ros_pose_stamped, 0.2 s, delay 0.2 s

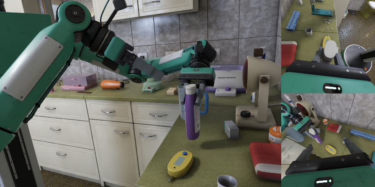R 630 -25 302, 65 45 -62, 58 -82 1, 110. L 692 138 169, -10 -76 -64, -99 13 -1, 38. Camera 823 -497 395, -42 86 -28, 91 41 -10
right_pose: {position: {x: 0.6296, y: -0.0252, z: 0.3021}, orientation: {x: -0.856, y: -0.274, z: -0.419, w: 0.131}}
right_gripper: {position: 0.1100}
left_pose: {position: {x: 0.6917, y: 0.1376, z: 0.1693}, orientation: {x: 0.595, y: -0.684, z: 0.281, w: 0.315}}
left_gripper: {position: 0.0375}

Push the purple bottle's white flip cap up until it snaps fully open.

right_pose: {position: {x: 0.6291, y: -0.0252, z: 0.3023}, orientation: {x: -0.856, y: -0.274, z: -0.419, w: 0.130}}
left_pose: {position: {x: 0.6918, y: 0.1376, z: 0.1972}, orientation: {x: 0.683, y: -0.595, z: 0.325, w: 0.274}}
left_gripper: {position: 0.0000}
